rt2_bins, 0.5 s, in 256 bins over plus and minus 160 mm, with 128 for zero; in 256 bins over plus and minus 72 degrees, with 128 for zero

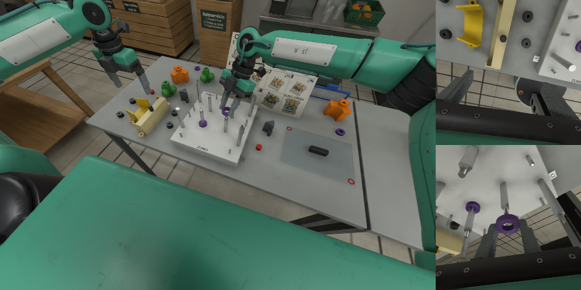R 516 123 996, -36 20 -91, -50 -87 1, 35. L 458 450 1054, -1 0 -100, 0 -100 0, 110. Base. Camera 122 26 1387, 51 17 -84, 32 -95 0

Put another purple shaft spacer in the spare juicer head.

0 129 129 122 128 128 129 255 128 128 128 128 128 128 0 128 128 128
